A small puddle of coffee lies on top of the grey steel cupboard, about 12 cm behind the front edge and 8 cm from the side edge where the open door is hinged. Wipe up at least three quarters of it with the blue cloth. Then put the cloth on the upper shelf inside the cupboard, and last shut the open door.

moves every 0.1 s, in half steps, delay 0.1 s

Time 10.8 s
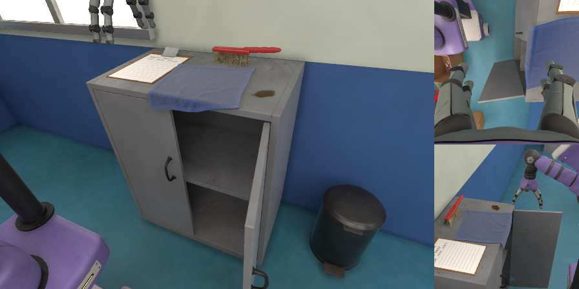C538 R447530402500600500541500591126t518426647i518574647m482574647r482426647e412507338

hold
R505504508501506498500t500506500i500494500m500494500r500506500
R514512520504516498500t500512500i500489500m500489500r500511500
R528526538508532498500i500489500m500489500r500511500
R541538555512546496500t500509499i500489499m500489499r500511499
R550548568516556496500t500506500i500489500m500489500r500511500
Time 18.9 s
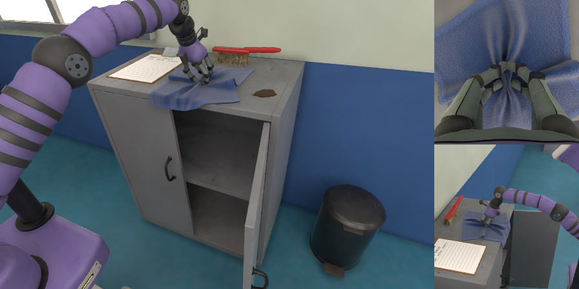C538 R485583453520593531584500445000t518495649i518507649m482514646r482486646e426536365

R502506501m500496500r500504500
Rm500496500r500505500
Rm500495500
Rm500499500r500505500
R502508501r500506500
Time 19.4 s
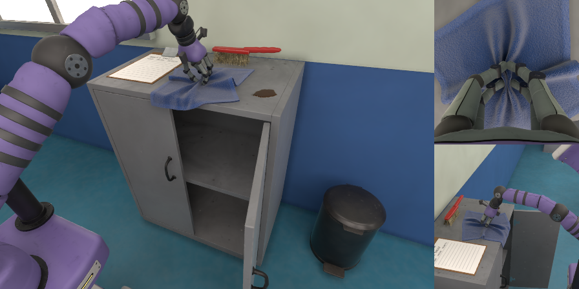C538 R484583454521593531584500446000t518495649i518507649m482513647r482488647e426536365

Ri500493497m500498499r500502499
R503508499t500514493i500479489m500484493r500514493
Rt500523486i500466479m500470485r500527484
Rt500531480i500457468m500461476r500537476
hold
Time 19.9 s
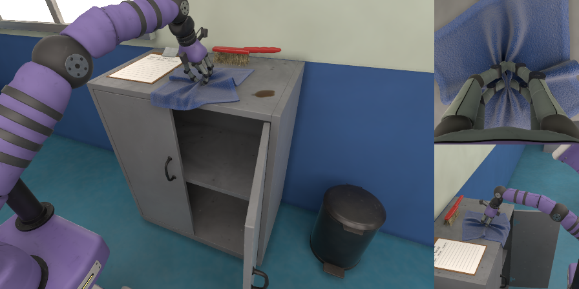C538 R485583453520593531584500445000t518497647i518506649m482511646r482490646e426536365

Rt500529481
Rm500464477
R499506502
R500498500500500500500
R500488500501500498500
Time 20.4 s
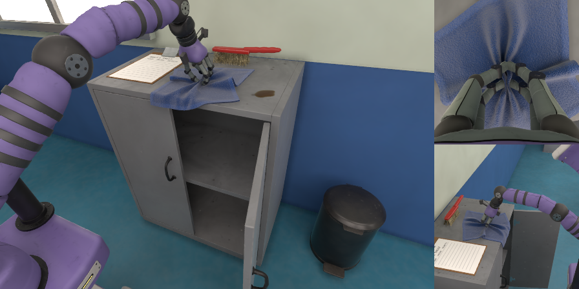C538 R485583453520593531584500445000t518497647i518506649m482511646r482490646e426536365

R502476501505500496500
R507448497511500493500
R515424490516502489500
R527406483518504485500
R540398477519506484500
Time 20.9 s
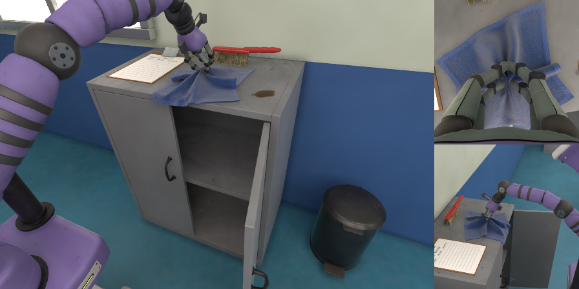C538 R488567452528587541583499444000t518497647i518506649m482511646r482490646e424527359

R555400470519510484500
R564408464519512481500
R576424460519512481500
R584436455518514483500
R595456452517516484500
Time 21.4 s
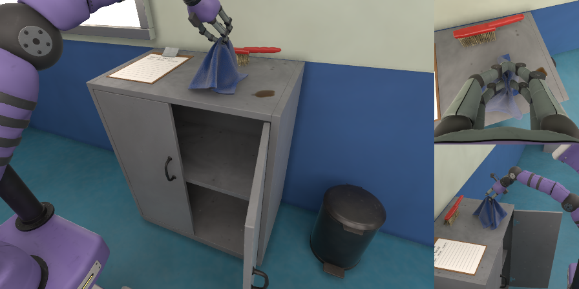C538 R511542440549571551575497434000t518497647i518506649m482511646r482491646e426521350

R597478452516516486500
R598506450513516489500
R592532453509516494500
R574562463504514498500
R565586467501512503500
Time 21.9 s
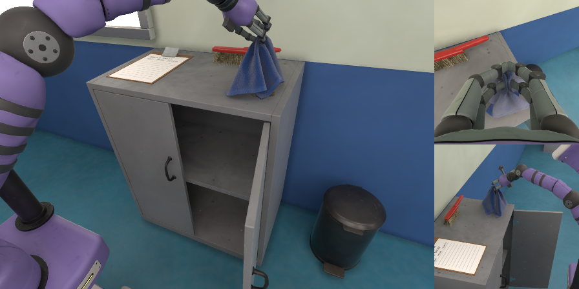C538 R533548429559563550566498425000t518497647i518506649m482512646r482491645e433523345

R545600476497508505500
R524606487495504509500
R507594497494500510500
R497578501494500510500
R492554505495500509500
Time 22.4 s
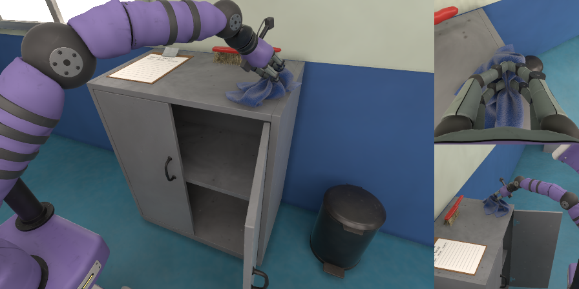C538 R540575426555570545563500422000t518497647i518506649m482512646r482491645e439528347

R492534505
R495518501499500502500
R495510504
hold
R496508502499500502500
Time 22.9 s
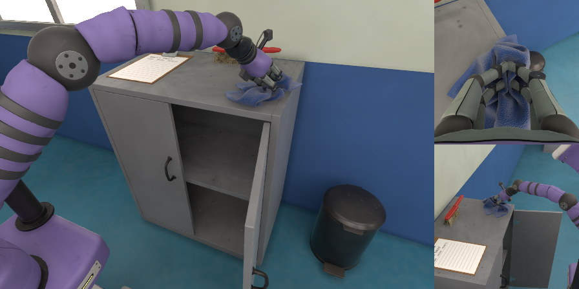C538 R539578426555571544563500423000t518497647i518506649m482512646r482491645e439529347

R497506501
R504508493
R515510483
R529508492
R540508508
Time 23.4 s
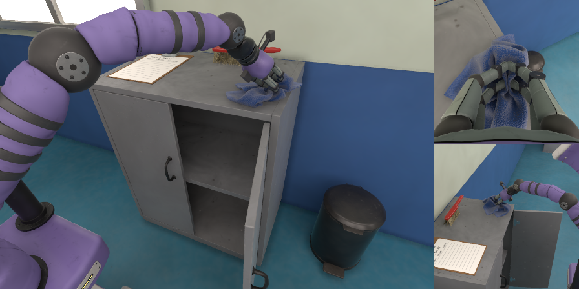C538 R543578425554572544563500423000t518497647i518506649m482512646r482491645e442531347

R526510527
R499508539
R478506540
R458508538
R453508516
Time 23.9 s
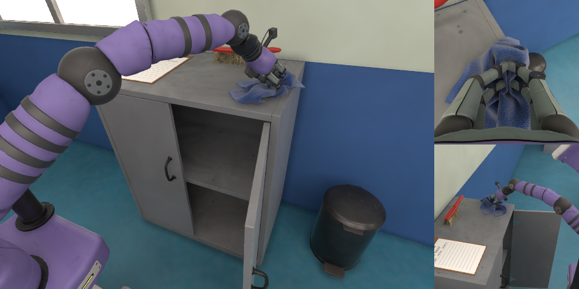C538 R540578433554572544564499423000t518497647i518506649m482512646r482491645e442537353

R455508494
R463508473499500502500
R473508460
R489508453
R504508451
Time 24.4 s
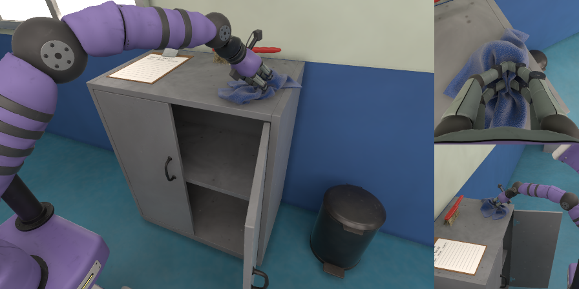C538 R532578426554571544564500423000t518497647i518506649m482512646r482491645e434524346

R523508458
R539508467
R548508487
R548510506
R529510525
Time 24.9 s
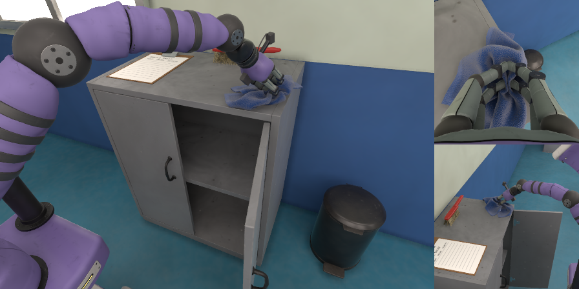C538 R542578421554572544564500423000t518497647i518506649m482512646r482491645e441528344

R507510539
R496510533
hold
R499508506
hold
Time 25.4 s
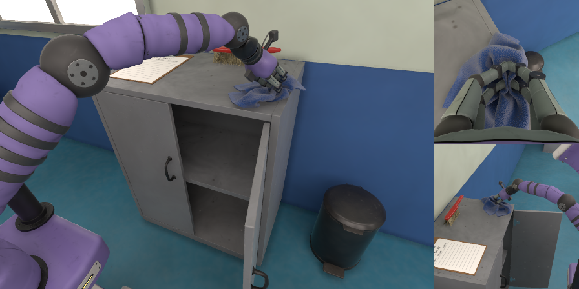C538 R542578425554572544564499423000t518497647i518506649m482512646r482491645e442532348

R500500500500500500500
R497492501501500498500
R492482505504498498500
R484456504507496492500
R473424498509496489500
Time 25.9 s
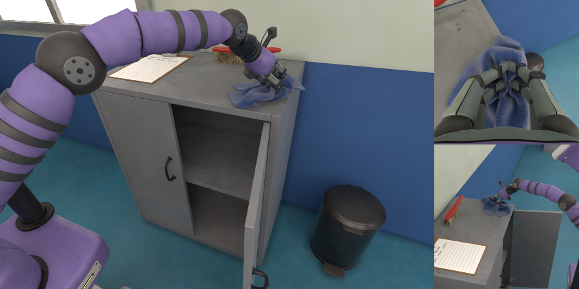C538 R540571426556568547565499424000t518497647i518506649m482512646r482491645e440529346

R461402488510496487500
R454396479509496489500
R444400466510498492500
R437410450509500496500
R428432433506504501500
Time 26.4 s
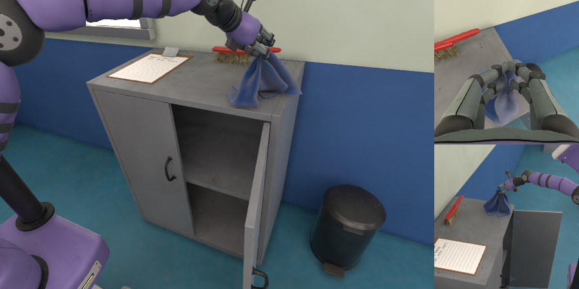C538 R525544417560559554566501425000t518497647i518506649m482512646r482491645e424510333

R425460419503506507500
R422494413498506511500
R426522410494508513500
R437552419492508514500
R447576430489506514500
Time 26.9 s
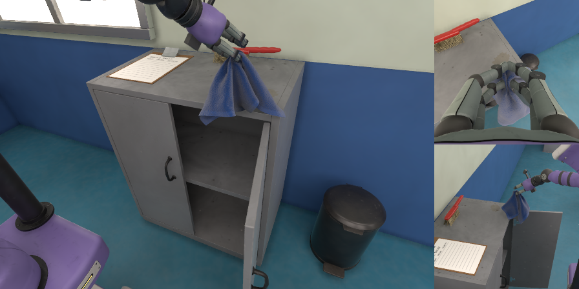C538 R507547395558565549561504421000t518497647i518506649m482512646r482491645e404498315

R457594444487506513500
R466604456487506511500
R475612468489504507500
R484618481491502504500
R492622493
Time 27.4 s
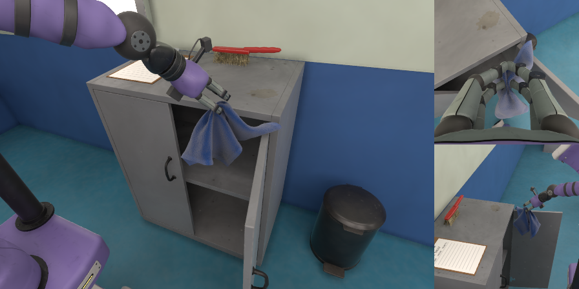C538 R498581383554574539558500419000t518497647i518506649m482512646r482491645e402497314

R497622505498500499500
R503620514500498496500
R508618526503496495500
R511614535507496492500
R515612544508496491500
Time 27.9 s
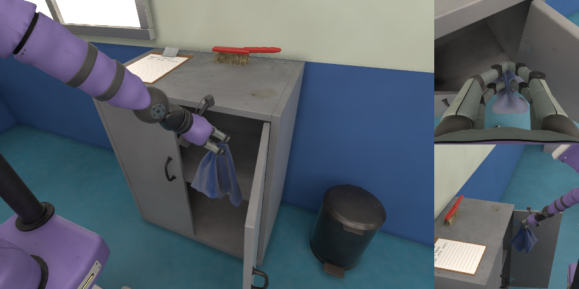C538 R500614390557570543561499420000t518497647i518506649m482512646r482491645e418506328

R519606558511496490500
R523598566513496489500e568576577
R525590574515496490500e560584574
R525580586515496490500e556590567
R526570596515496490500e547590561
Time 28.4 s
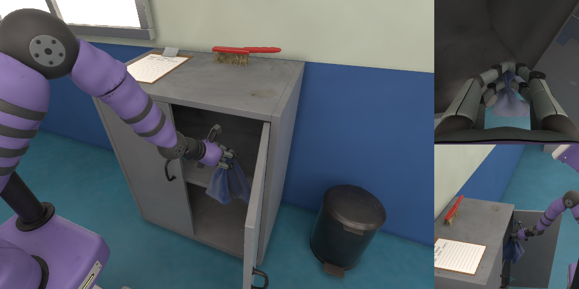C538 R506639412560559553564504423000t518497647i518506649m482512646r482491645e436527348

R530560600516496493500e539590554
R534552602515494495500e532590548
R532546606515494495500e524590545
R527546610512494496500
R522548610510492495500
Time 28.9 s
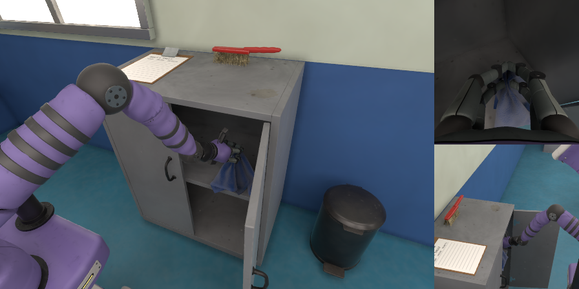C538 R515654441560549563568510428000t518497647i518506649m482512646r482491646e445553362

R514552607510490492500
R508558603508488491500
R501562594503488490500
R496562580502488489500e482618529
R492556563502488489500
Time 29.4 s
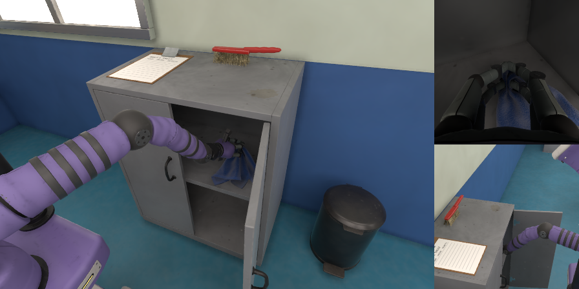C538 R516670464557542571576507435000t518497647i518506649m482511646r482491646e444586372

R490548548499490490500
R492534533498494492500
R494524522499496495500
R496514514499496497500
R495506509
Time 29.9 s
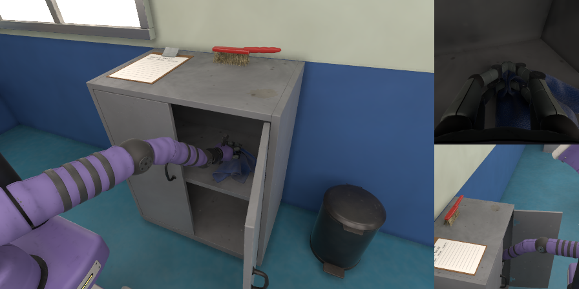C538 R514679472555540573580501439000t518497647i518506649m482511646r482491646e440604372

hold
hold
hold
R500498500
hold
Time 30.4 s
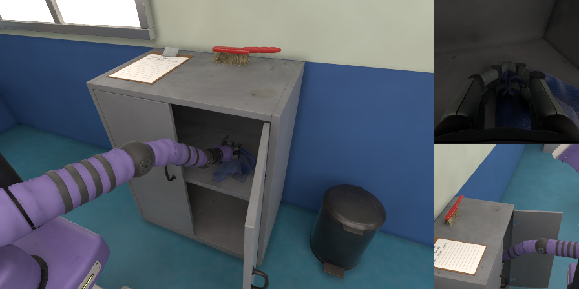C538 R513679473555540574580501440000t518497647i518506649m482511646r482491646e440605373

R501498498
R502498497
R504498498
hold
hold
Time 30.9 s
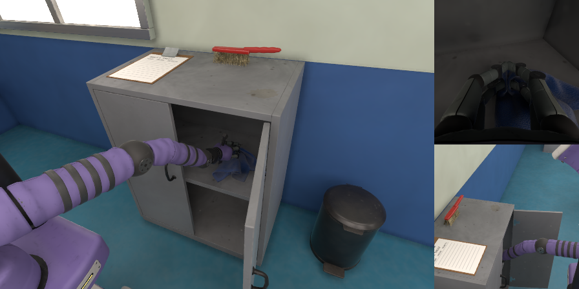C538 R514679472555540573580501440000t518497647i518506649m482511646r482491646e440604373

hold
hold
hold
hold
hold
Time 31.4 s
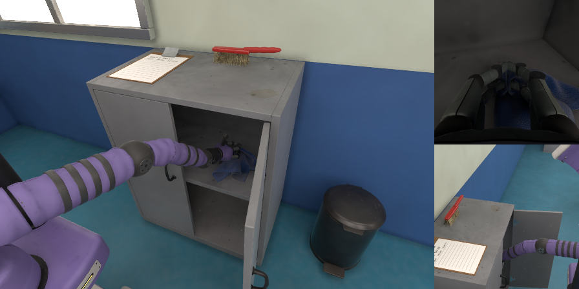C538 R514679472555540573580501439000t518497647i518506649m482511646r482491646e440604373

hold
hold
hold
R496498502
hold
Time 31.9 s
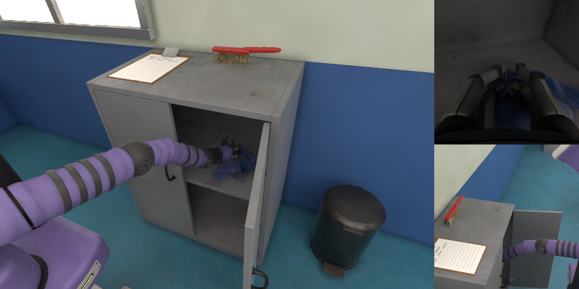C538 R514679472555540573580501440000t518497647i518506649m482511646r482491646e440604373

hold
hold
R500500500
hold
hold
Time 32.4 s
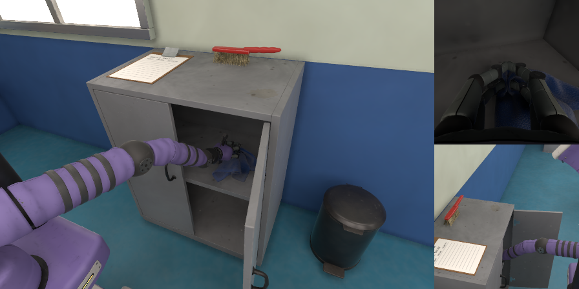C538 R514679472555540573580501440000t518497647i518506649m482511646r482491646e440604373

hold
hold
hold
hold
hold
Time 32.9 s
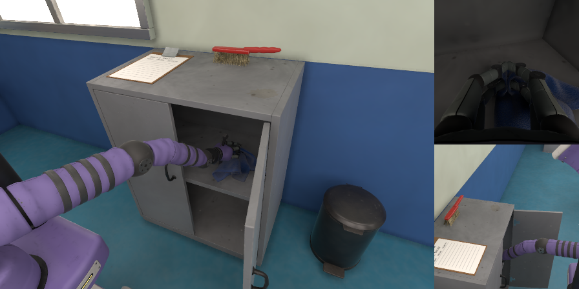C538 R514679472555540573580501440000t518497647i518506649m482511646r482491646e440604373

Ri500458470
Rt500522485i500465475m500469482r500529482
Rt500503495i500487490m500488494r500511494
Rt500486499i500511497m500507500r500491500
R500500500t500482500i500517499m500512501r500487501
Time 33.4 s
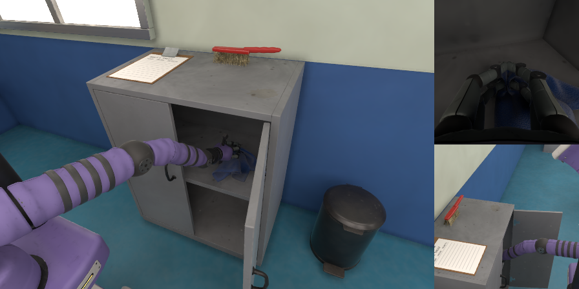C538 R514679473555540574580501440001t518491646i518508645m482514646r482487646e440604373

Rt500484501m500513501r500485501
Rm500510501
Rm500504500r500496500
Rm500499500r500501500
R503494490499504502500t500494500i500506500m500504500r500496500
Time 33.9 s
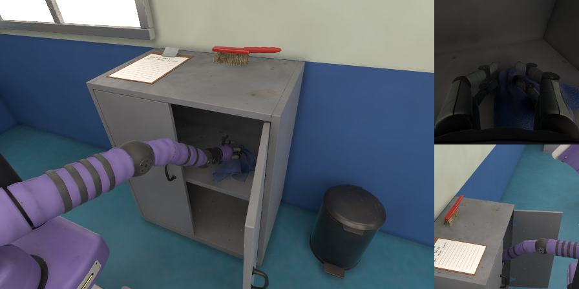C538 R514679473555540574580501440029t518477647i518522647m482524647r482475647e440604373

R508488475498508508500t500490500i500511500m500509500r500491500
R514476454494510513500r500491500
R517468430488512516500t500494500
R511460408481512516500
R504456397475510515500e500374488
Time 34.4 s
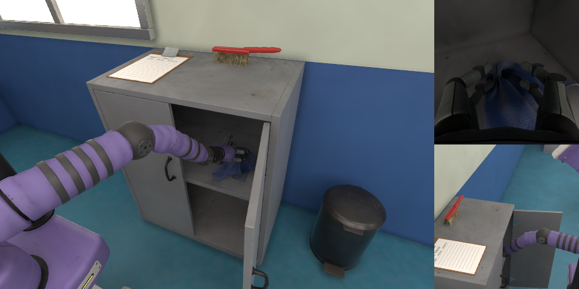C538 R517673457556552564573504432050t518467647i518533647m482533647r482467647e445581371

R497454390469506512500e490376482
R490454389466502510500
R487454387463498510500
R482454391463492510500
R482462407470492507500
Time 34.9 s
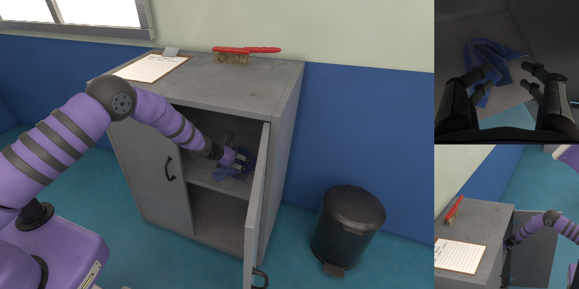C538 R513661426550574545574491433050t518467647i518533647m482533647r482467647e442550363

R485470432476494504500
R490482463484496504500
hold
R498500499
R496500502500498500500
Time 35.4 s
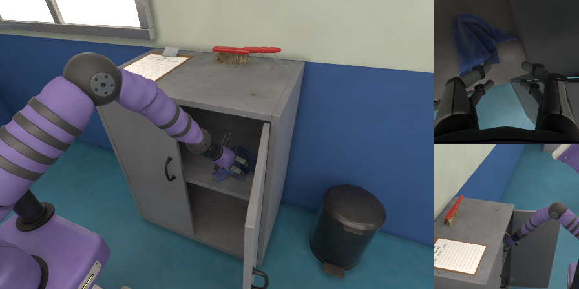C538 R511657416547580537576485437050t518467647i518533647m482533647r482467647e440543359

R499500502
hold
hold
hold
R492486479493498503500
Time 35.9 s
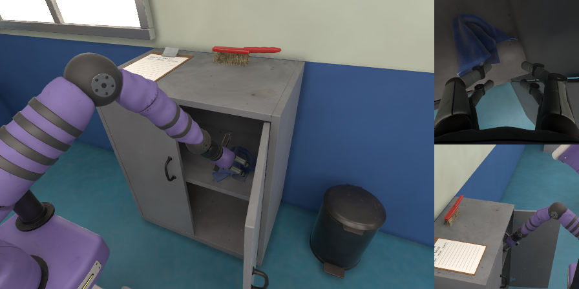C538 R511657416547580537576485437050t518467647i518533647m482533647r482467647e441543359

R481470454485494505500
R474450428477490507500
R468438410472486511500
R467424405474486512500
R466414409476486513500
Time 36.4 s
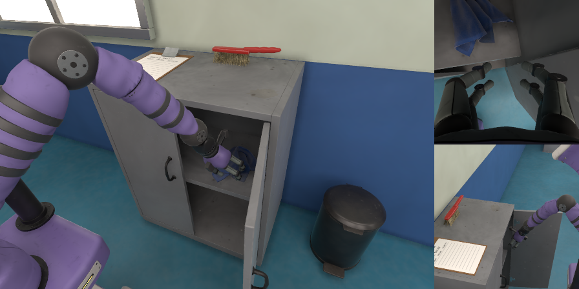C538 R502641393536591523584479451050t518467647i518533647m482533647r482467647e436525347

R470404419477486512500
R475396429480486509500
R484390439484486507500
R495384443485484505500
R508380449485480502500
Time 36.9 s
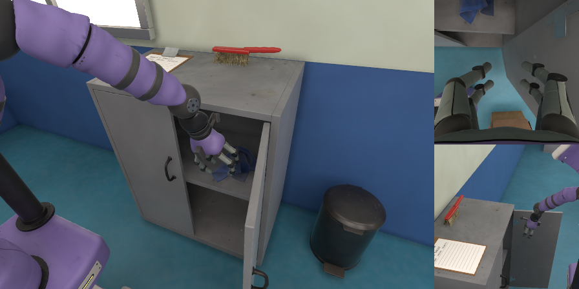C538 R498615376528595513591478465050t518467647i518533647m482533647r482467647e424508328

R521380454485478498500
R539388451486478496500
R552396445486476496500
R566410437487476499500
R578428430489478498500
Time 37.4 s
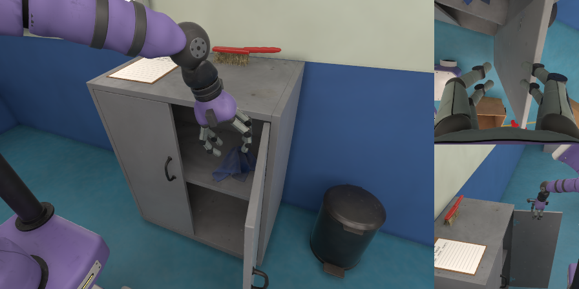C538 R511583359528596506596472492050t518467647i518533647m482533647r482467647e421504318

R586454421491480499500
R589478416492480502500
R588508413491480506500
R581536413491476511500
R563564419491468515500
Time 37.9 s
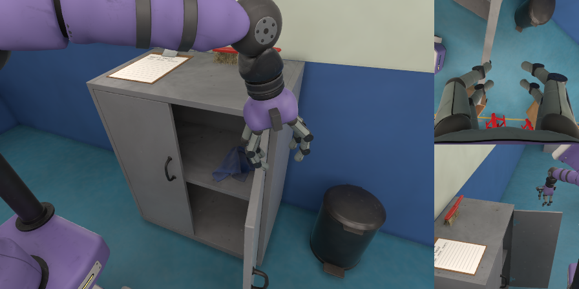C538 R534584335520598504597479515050t518467647i518533647m482533647r482467647e439513312

R545584427490462520500
R528594442489458522500
R513594459490458520500
R500572477495468516500
R497548486495478511500
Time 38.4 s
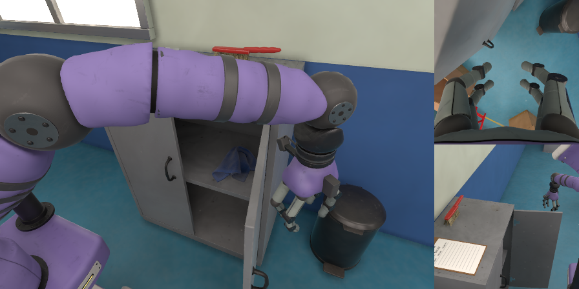C538 R539606323502600501589498546050t518467647i518533647m482533647r482467647e457529306

R499524495497488505500
R498506499
hold
hold
hold
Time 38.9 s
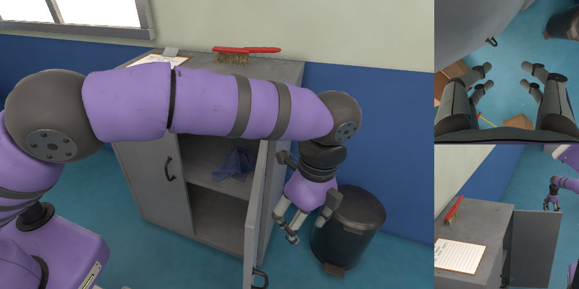C538 R539609322500600500586500551050t518467647i518533647m482533647r482467647e458531306

hold
R499498497
R499500495
hold
R499498497
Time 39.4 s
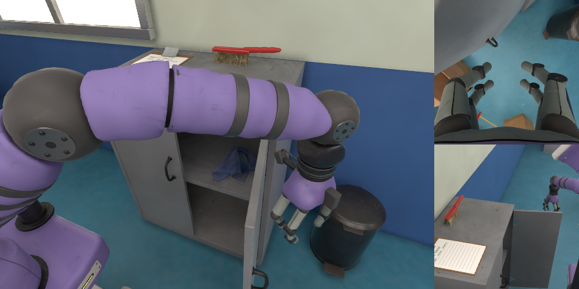C538 R538609322500600500586500551050t518467647i518533647m482533647r482467647e458531306

hold
hold
R485500505
R468500511
R448500513500504500500
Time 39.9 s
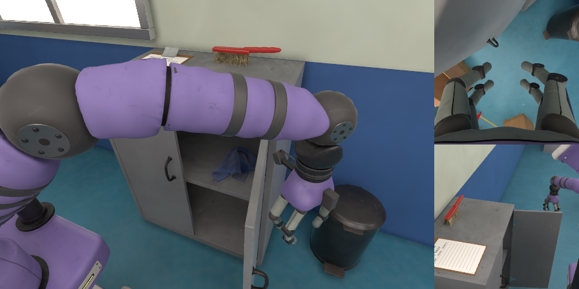C538 R535609323500600500586500551050t518467647i518533647m482533647r482467647e456528306

R432500512500510500500
R415498516500516500500
R404498523500520500500
R396498533502522501500
R395498542502524501500
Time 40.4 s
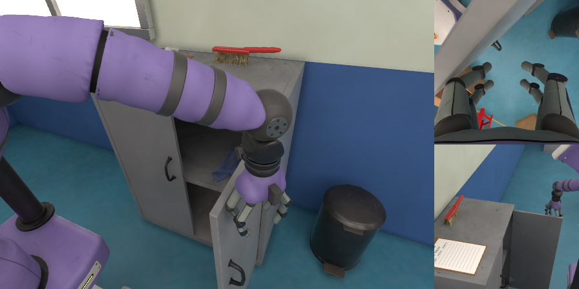C538 R511609328500600500593500537050t518467647i518533647m482533647r482467647e438512307

R399500551502524504500
R402500557504524505500
R408500566504524505500
R415498575504524505500
R421500583507524504500
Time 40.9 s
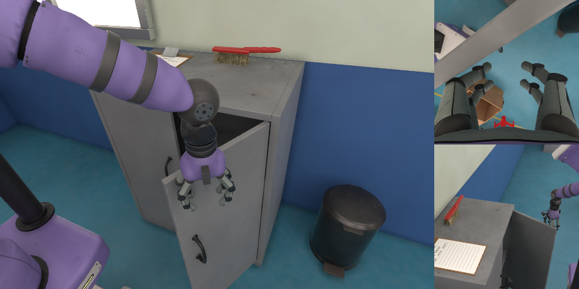C538 R485609345498600504599502514050t518467647i518533647m482533647r482467647e422503312

R426498591508522502500
R438498594508524502500
R450500598511524502500
R457500602513524501500
R467500604513524501500
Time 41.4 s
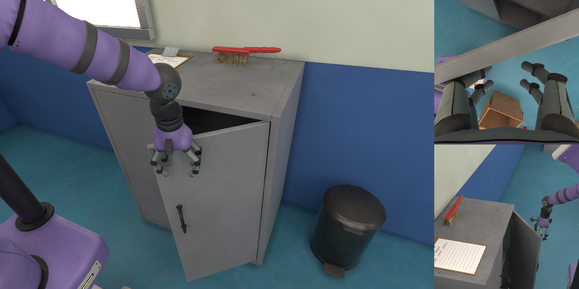C538 R468609373498599513600503492050t518467647i518533647m482533647r482467647e416502318

R477500603513522498500
R485500598511520497500
R493500585511518497500
R498498573512516496500
R501498564510514495500
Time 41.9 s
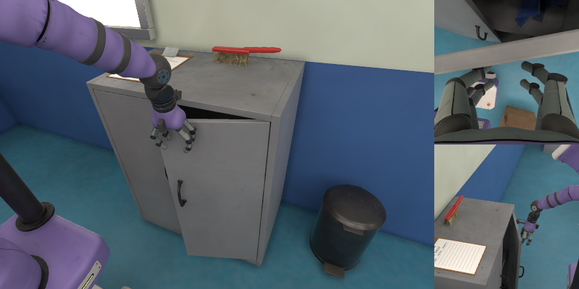C538 R465609398504597523596503473050t518467647i518533647m482533647r482467647e418505328

R504500554508512495500
R506500544507510497500
R507498539507508497500
R504500535507508497500
R505500534505508496500
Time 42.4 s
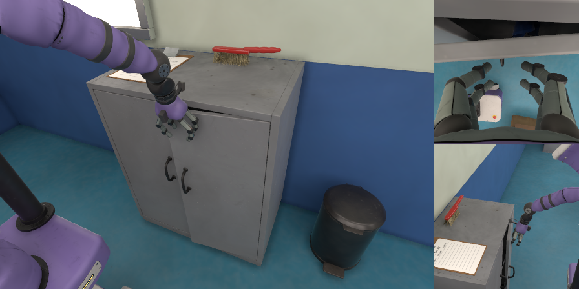C538 R467609411509595529593502464050t518467647i518533647m482533647r482467647e419508334

R508500526505506496500
R507500523505504496500
R502498515
hold
hold
